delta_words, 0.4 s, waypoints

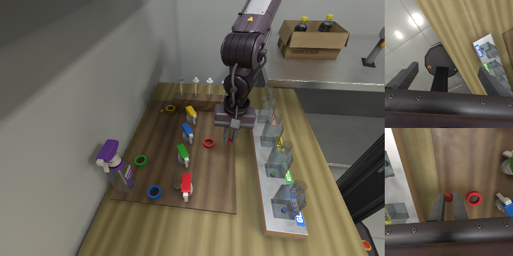R 112 460 411, 0 100 0, -99 0 12, 15. L 363 175 53, 0 100 0, -74 0 67, 110. Base. Camera 562, -1 70 71, 100 2 0

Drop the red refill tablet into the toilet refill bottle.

R right 93 up 86 away 103 tipaway 0 close 1 L right 0 tipaway 0 B500500500
